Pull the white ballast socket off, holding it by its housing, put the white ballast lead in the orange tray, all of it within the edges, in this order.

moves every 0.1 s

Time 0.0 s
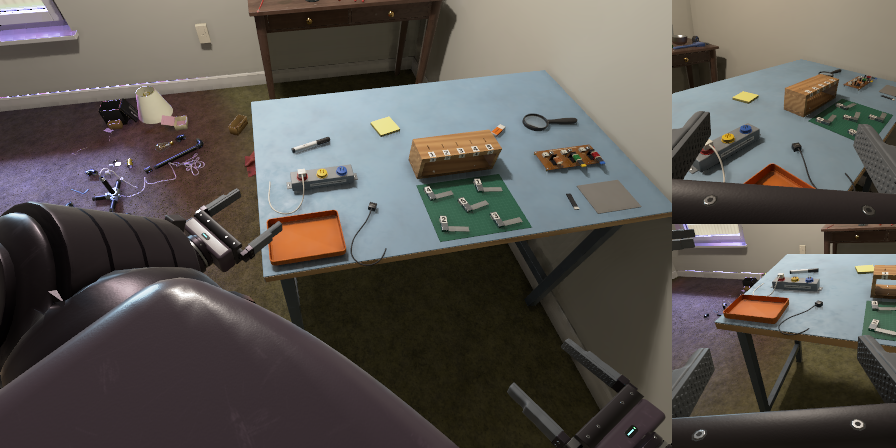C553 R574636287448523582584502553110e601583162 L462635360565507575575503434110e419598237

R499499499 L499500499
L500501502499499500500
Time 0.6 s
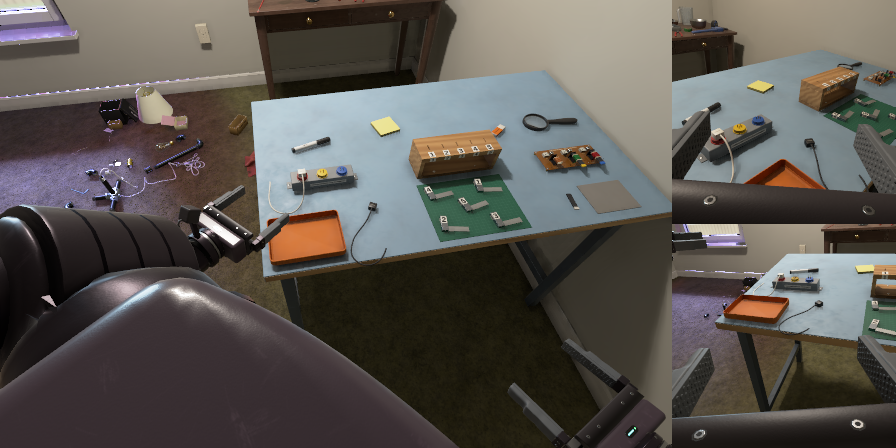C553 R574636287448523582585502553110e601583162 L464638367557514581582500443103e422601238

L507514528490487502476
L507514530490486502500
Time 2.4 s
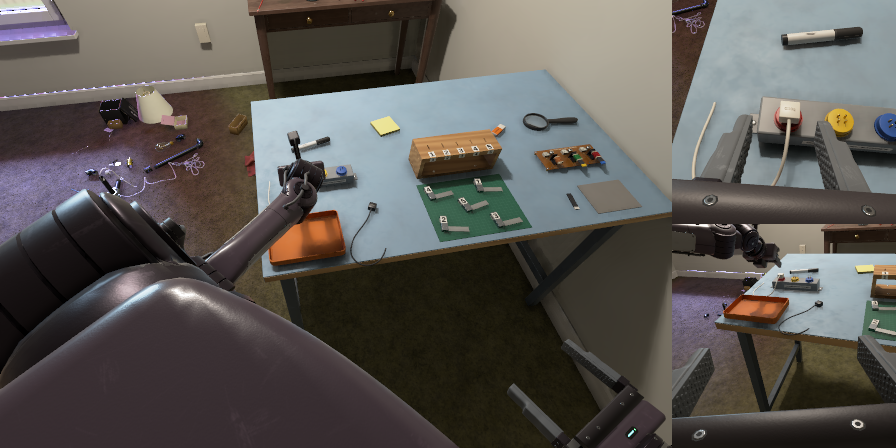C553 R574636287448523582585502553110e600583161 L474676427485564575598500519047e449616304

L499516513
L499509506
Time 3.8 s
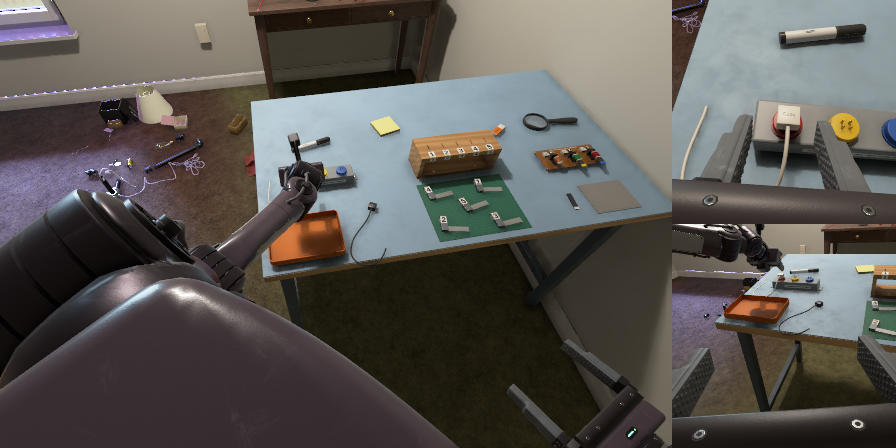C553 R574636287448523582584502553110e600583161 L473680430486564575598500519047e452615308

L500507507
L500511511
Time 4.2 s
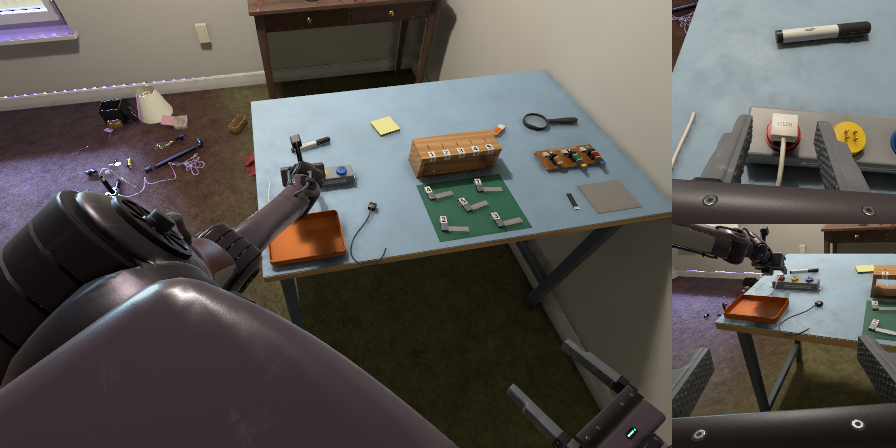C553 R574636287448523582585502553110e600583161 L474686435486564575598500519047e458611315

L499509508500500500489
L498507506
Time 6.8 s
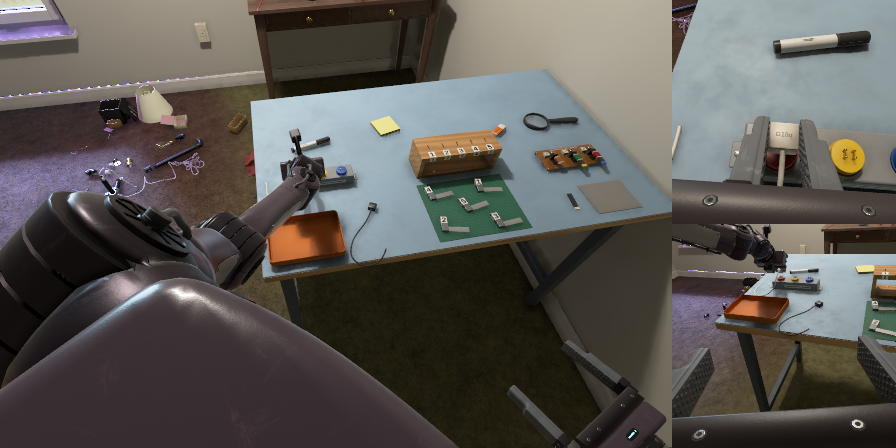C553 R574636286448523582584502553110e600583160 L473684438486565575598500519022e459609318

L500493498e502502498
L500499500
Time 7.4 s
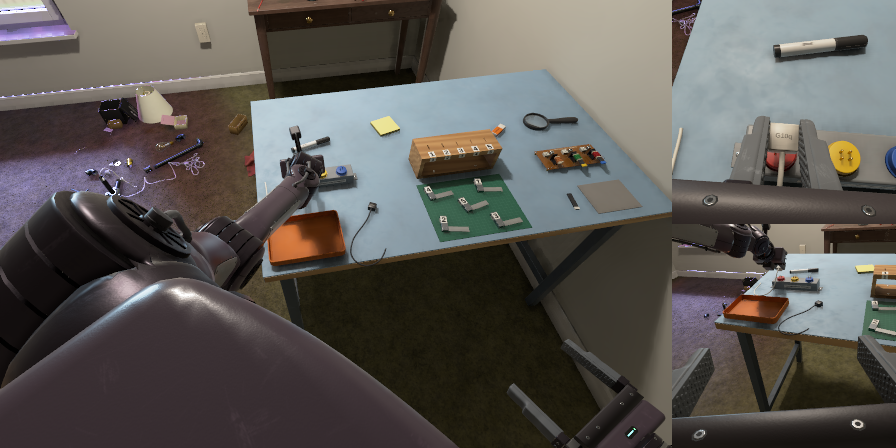C553 R574636287448523582584502553110e600583161 L473682438486565575598500519021e459610317

L500492498500501500500
L500485498500502500500
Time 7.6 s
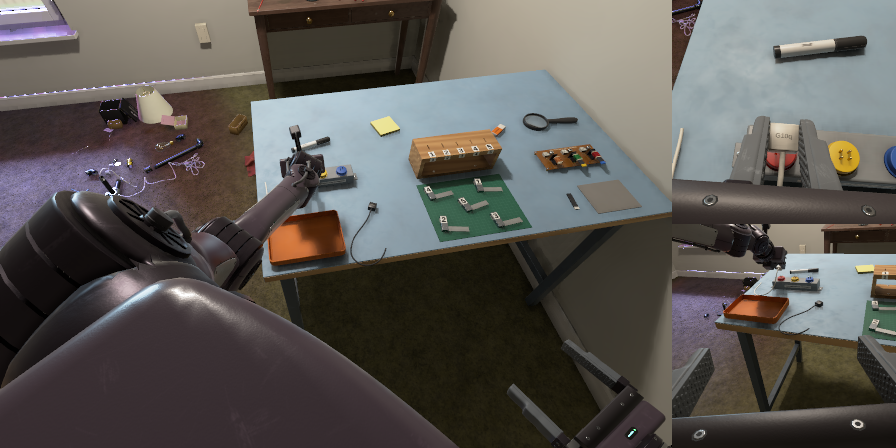C553 R574636287448523582584502553110e600583161 L473681438486565575598500518021e458610316

L501474497500503500500
L501463496500504500500
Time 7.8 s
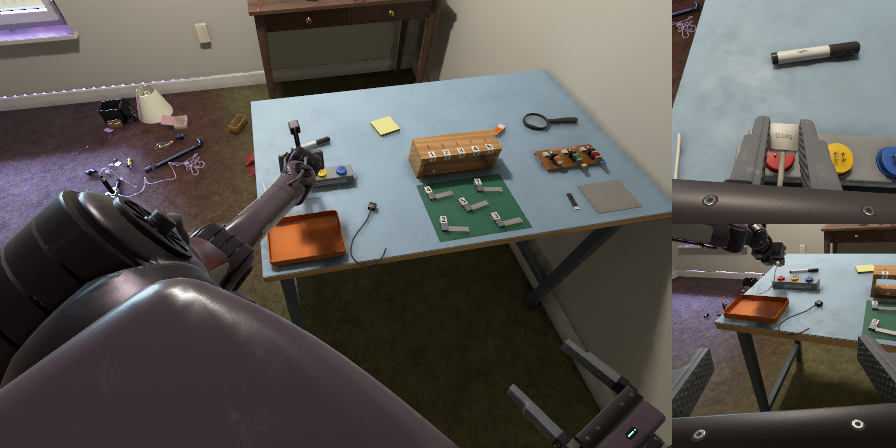C553 R574636286448523582584502553110e600583161 L474676437488565575599500516021e454611314

L502454494500507500500e478505487
L504450491500510499500e479504486
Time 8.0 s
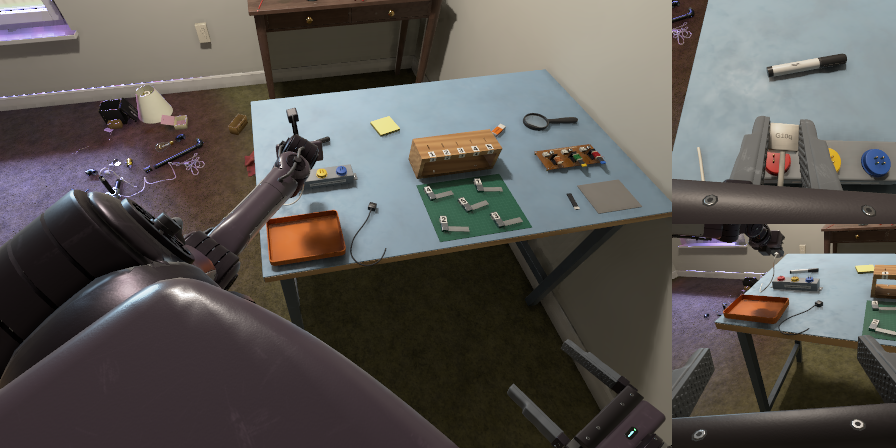C553 R574636286447523582584502554110e600583161 L474666436491565576599500511021e449613311

L505453487500513499500e480503485
L507459484500516500500e483503485
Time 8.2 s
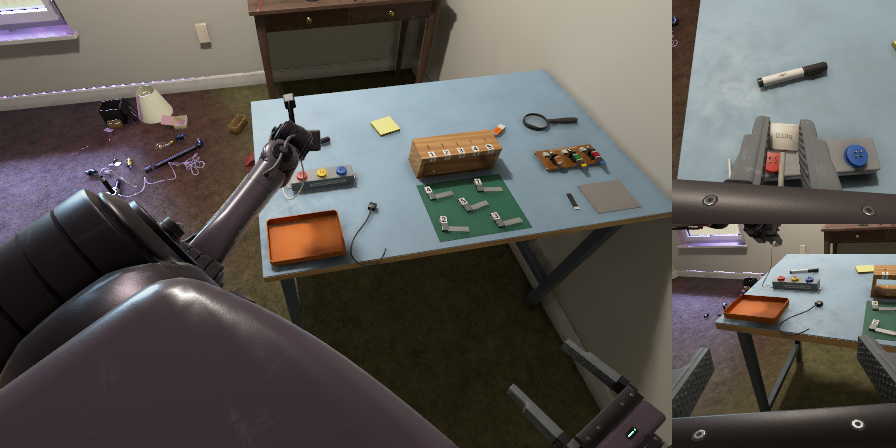C553 R574636287448523582584502553110e601583161 L475655434499565576600500502021e444613307

L509471481500518500500e488504485
L510483479500518500500e492504486
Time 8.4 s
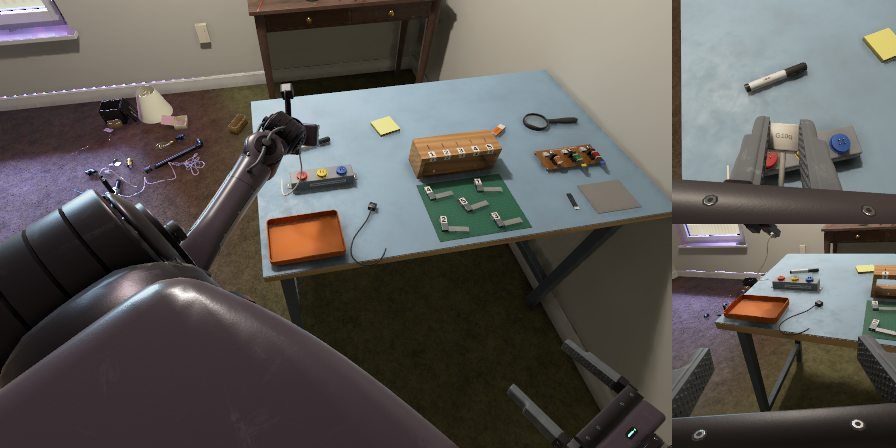C553 R574636287448523582584502553110e601583161 L477648430509565576599500488021e441614303

L510492476500518500500e493503486
L511496474500518499500e493503486
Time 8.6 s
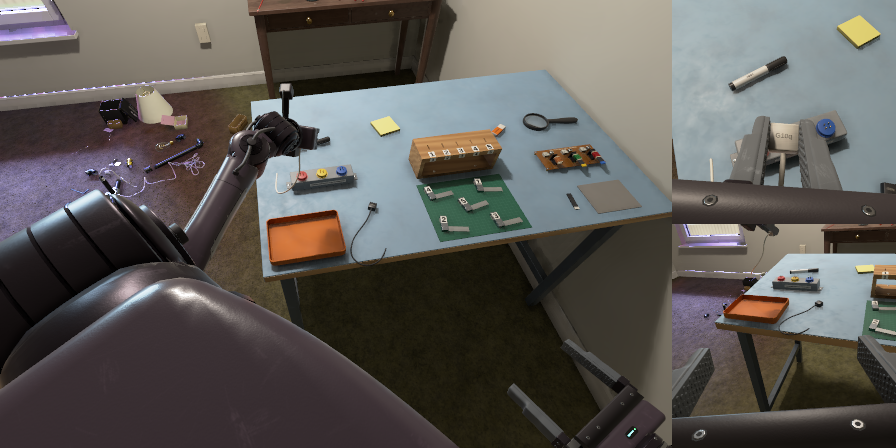C553 R574636287448523582584502553110e601583161 L480647425519565574597501475021e439615300

L511499471500518499500e492502486
L512501468500518500500e491501487
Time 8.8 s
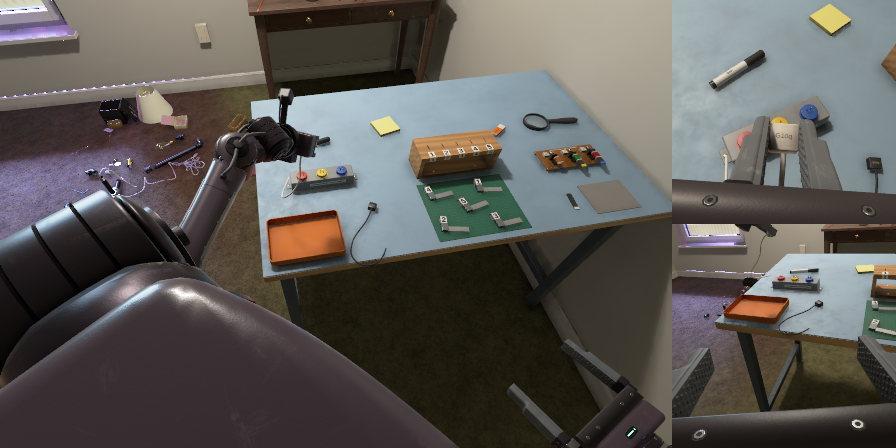C553 R574636287448523582584502553110e601583161 L482646419529564571593500462021e437616296

L512502468500519500500e491500489
L511502469500519499500
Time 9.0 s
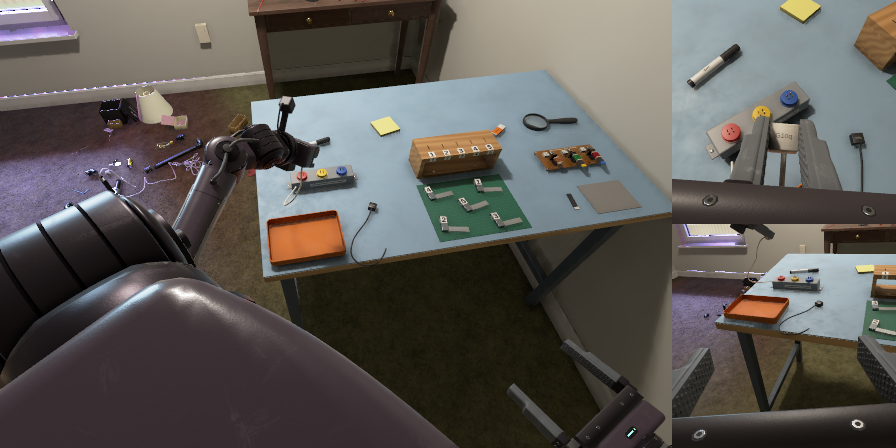C553 R574636287448523582584502553110e601583161 L485647412538564566586501450021e435616293

L511502470499518499500
L511503470499518500500
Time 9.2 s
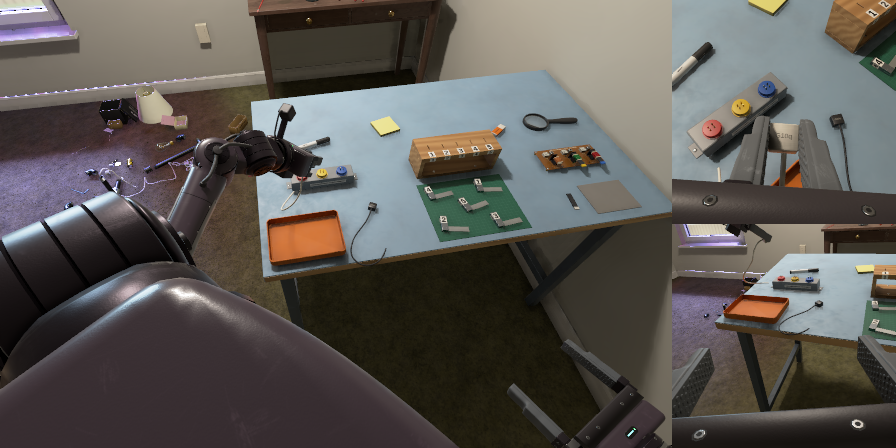C553 R574636287448523582584502553110e601583161 L487647406547565560579500439021e432615292

L511502470500518500500
L510502469500518499500e493497498
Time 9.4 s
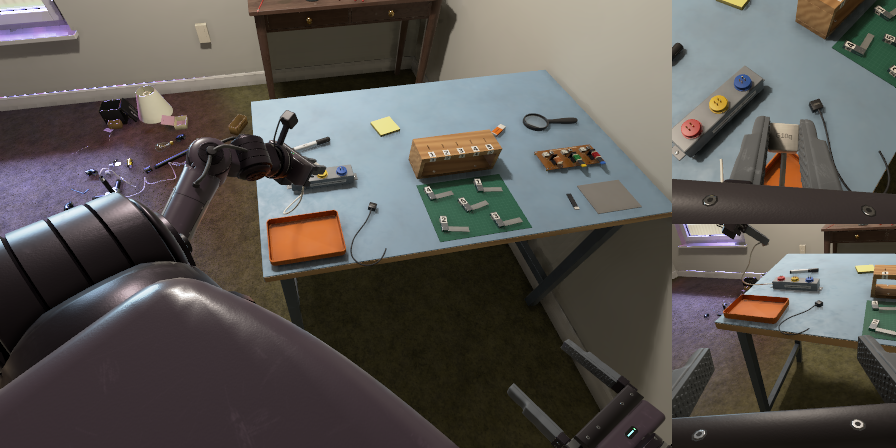C553 R574636287448523582584502553110e601583161 L490648399554565554570501428021e429614291

L510502469500518499500e494497500
L510502470500518500500e492496502
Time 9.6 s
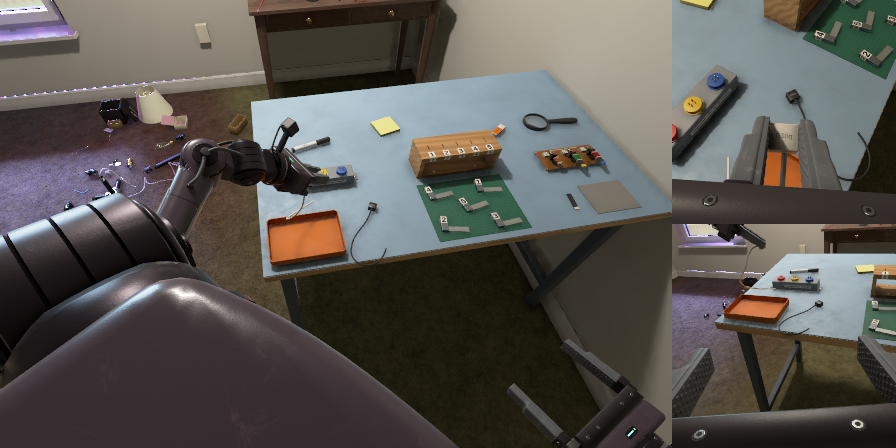C553 R574636287448523582584502553110e601583161 L492648392562564546559500420021e428614290

L509501472500517500500e492495503
L508501475499515500500e494495503
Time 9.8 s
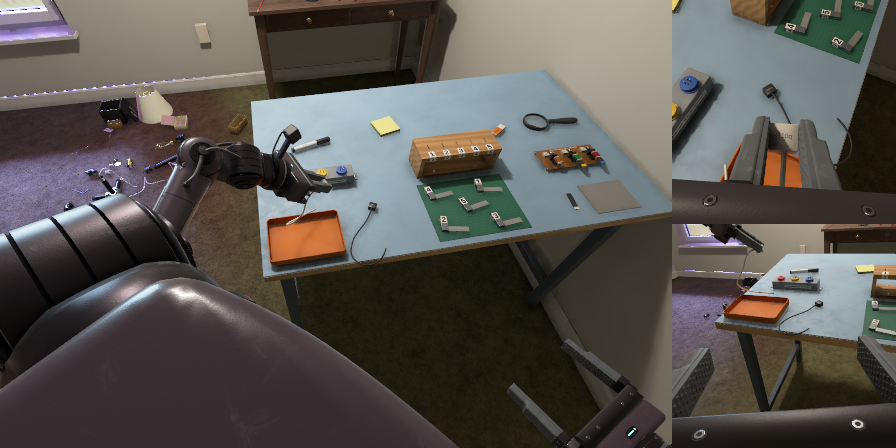C553 R574636287448523582584502553110e601583161 L494649386567564537548501412021e426613290

L506501481499511500500
L503500487500507500500
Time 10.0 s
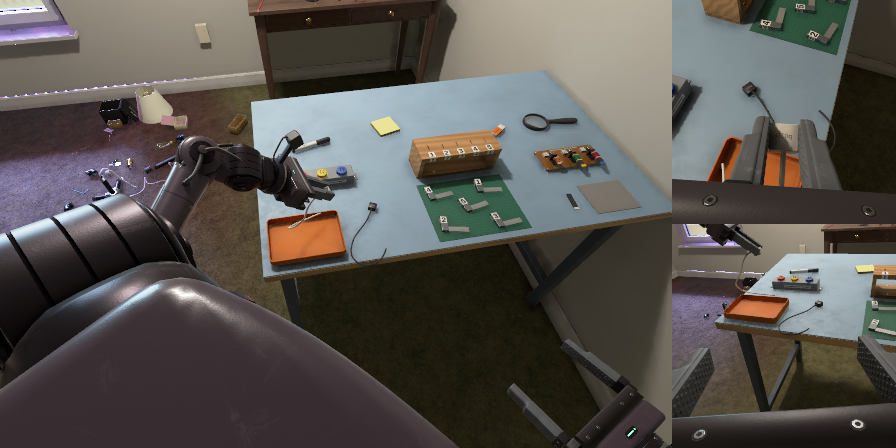C553 R574636287448523582584502553110e601583161 L496649382570565531540500408021e425612291

L501499492
L500499496500501500500
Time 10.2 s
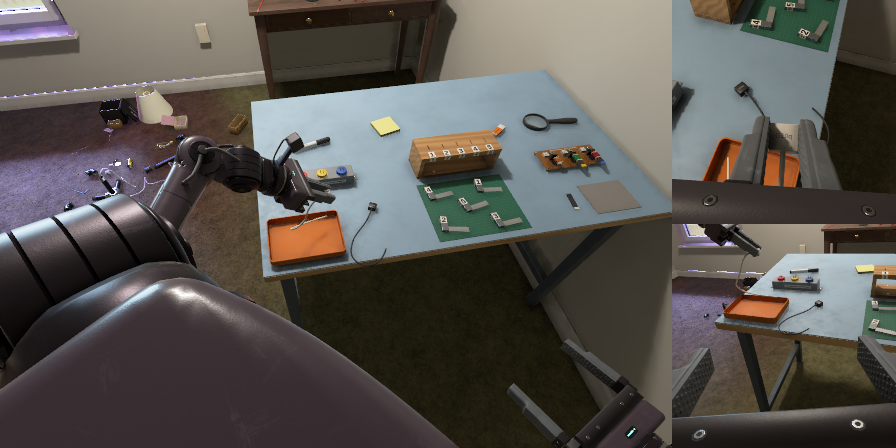C553 R574636287448523582584502553110e601583161 L496649380571565529538500407021e424612290

hold
hold
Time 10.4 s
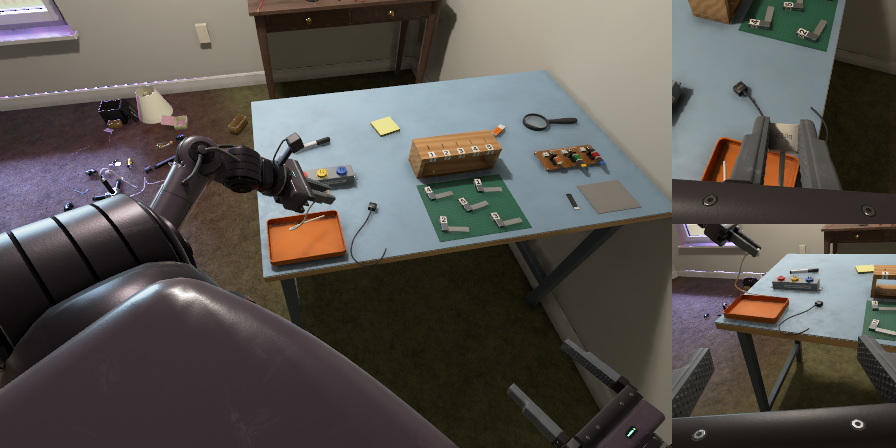C553 R574636287448523582584502553110e601583161 L496649380571565529537500407021e424612290

hold
hold
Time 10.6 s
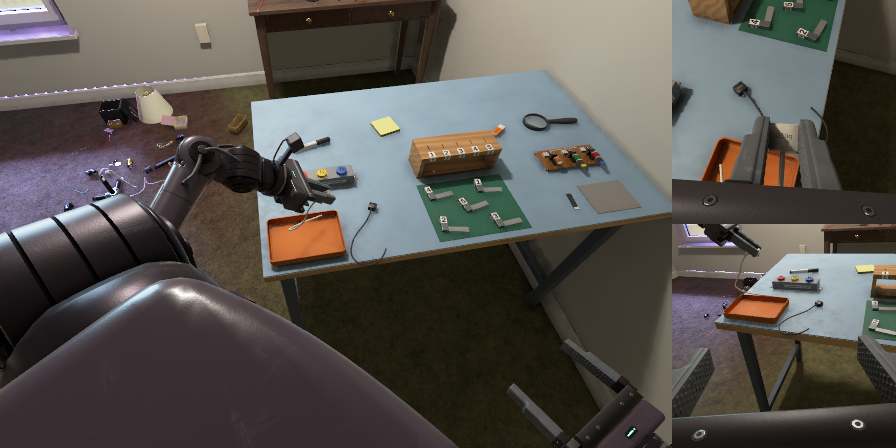C553 R574636287448523582584502553110e601583161 L496649380571565529537500407021e424611290

L499500500
hold
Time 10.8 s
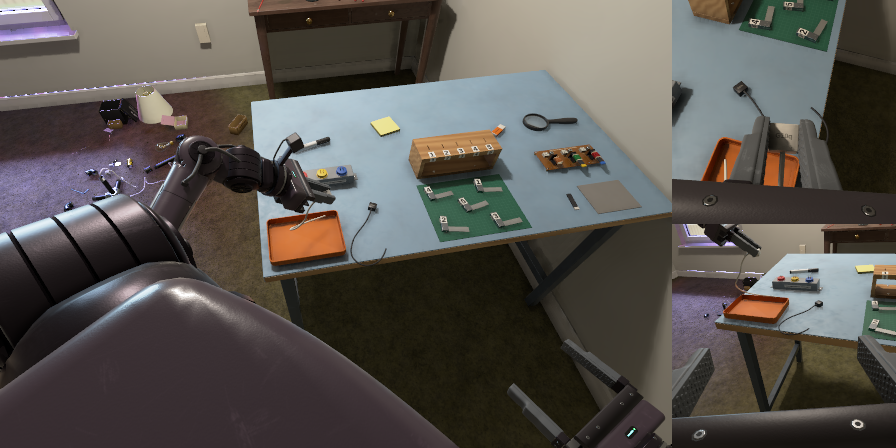C553 R574636287448523582584502553110e601583161 L496649380571565529538500407021e424611290

L500500500
hold
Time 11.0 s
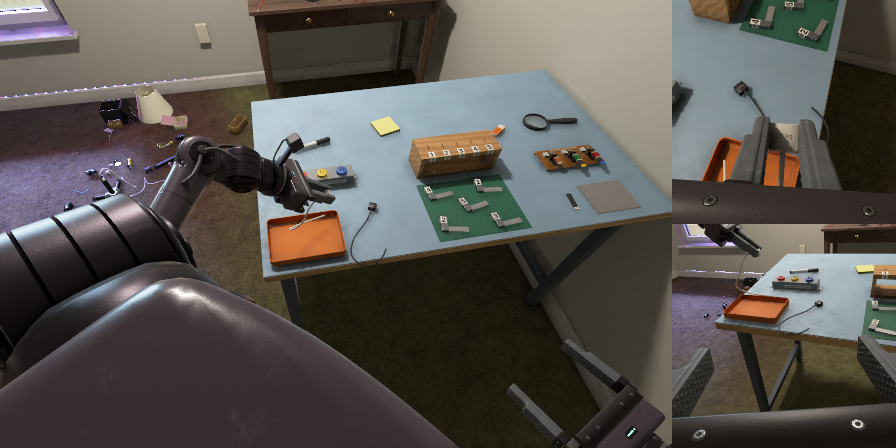C553 R574636287448523582584502553110e601583161 L496650381571565529538500407021e424611291

hold
hold
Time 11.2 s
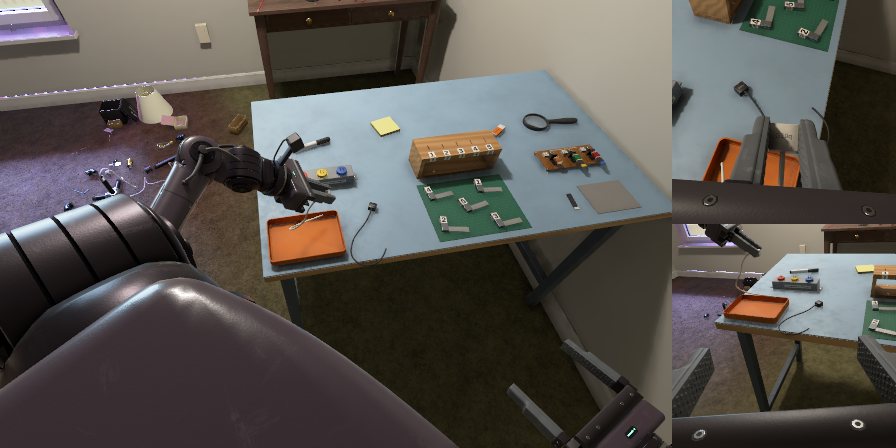C553 R574636287448523582584502553110e601583161 L496650381571565529538500407021e424611291

L499505499500501500500
L499513500
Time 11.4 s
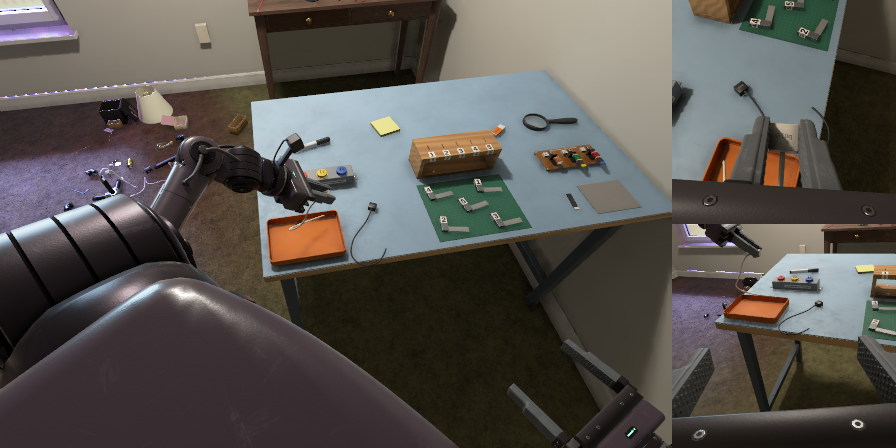C553 R574636287448523582584502553110e601583161 L496651381571565528537500407021e424611291

L498522501500501500500
L498528502500501500500
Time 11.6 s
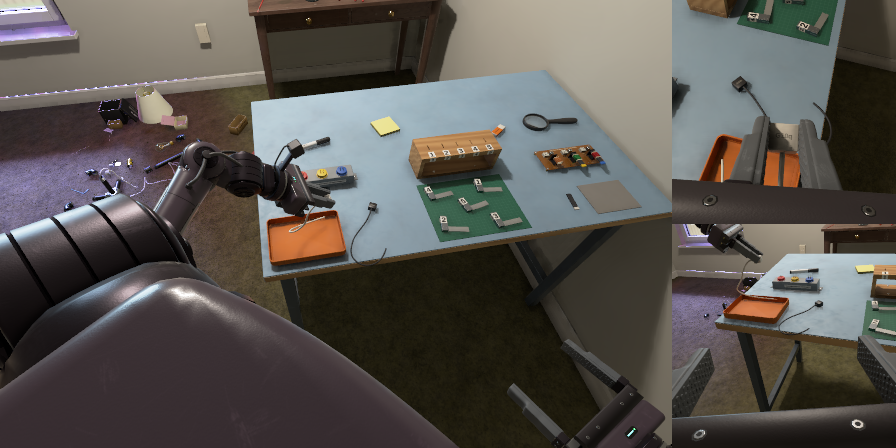C553 R574636287448523582584502553110e601583161 L496655381571565528536500407021e425612291

L497530503e499498507
L497531503500499501500e497496507
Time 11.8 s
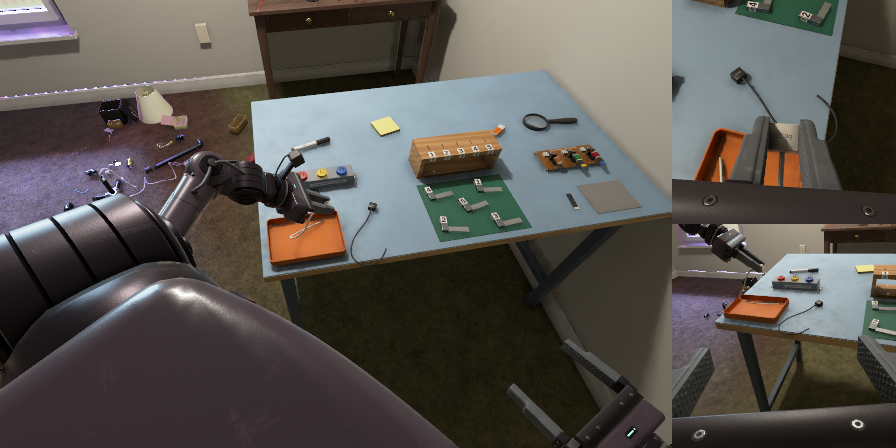C553 R574636287448523582584502553110e601583161 L495662382571565527536500407021e425611293

L496532503500498502500e496495507
L497531503500496502500e495494508
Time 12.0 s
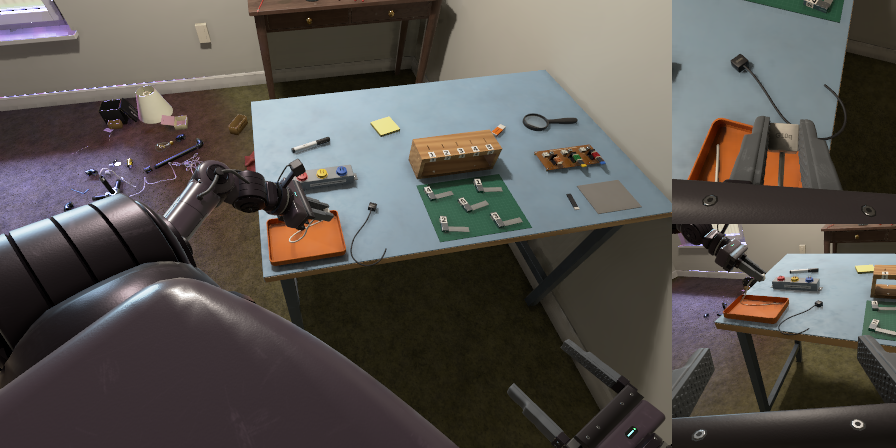C553 R574636287448523582584502553110e601583161 L495670383570566528537500407021e424610294

L497531502499495502500e495494508
L497532502499493503500e497496507
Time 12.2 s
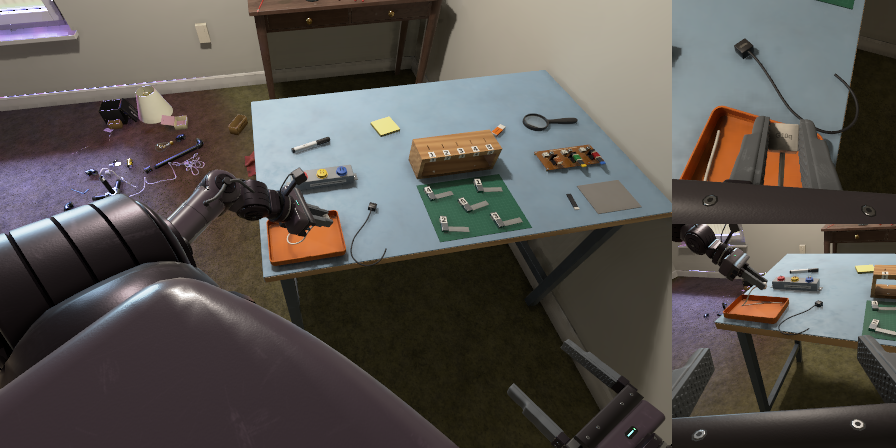C553 R574636287448523582584502553110e601583161 L494677384568567529540500408021e423609296

L497532503499491503500e500498506
L497530503499491503500e502499506
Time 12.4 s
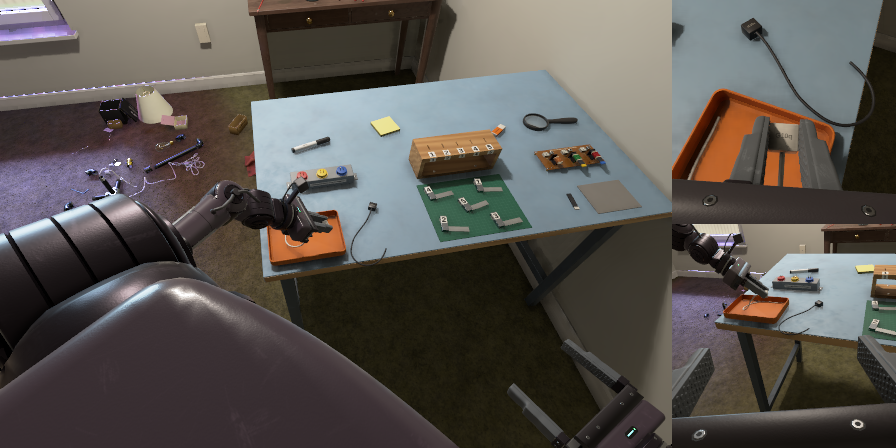C553 R574636287448523582584502553110e601583161 L494684385564569533546500411021e422608297

L498526502499491503500e504501505
L498522501499492502500e506503502
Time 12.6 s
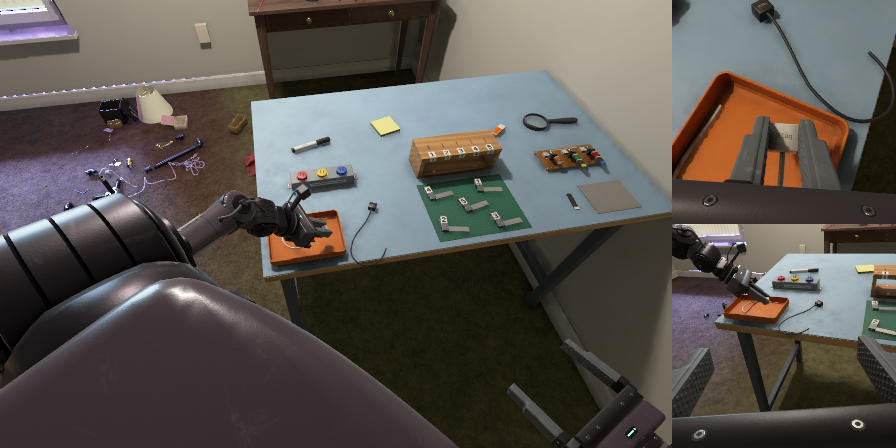C553 R574636287448523582584502553110e601583161 L493691385560571537552500415021e423608298

L498517500499495502500e506502504
L499514500499497502500e505500507
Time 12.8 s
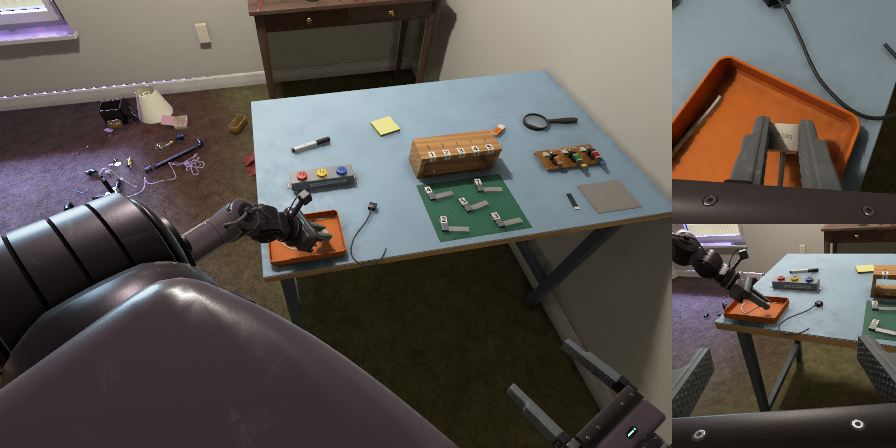C553 R574636287448523582584502553110e601583161 L493695386558572539555500417021e424609299

L499513500499498502500e505500506
L500510500499498501500
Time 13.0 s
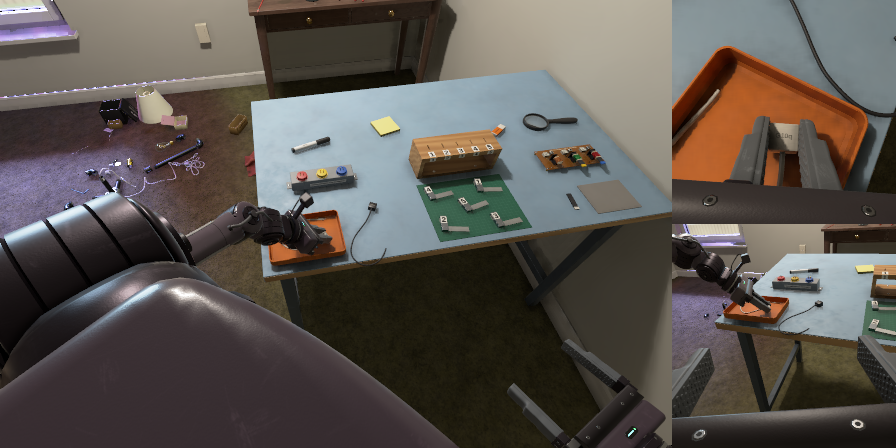C553 R574636287448523582584502553110e601583161 L493698386556573539557500418021e425609300

L500506499
hold
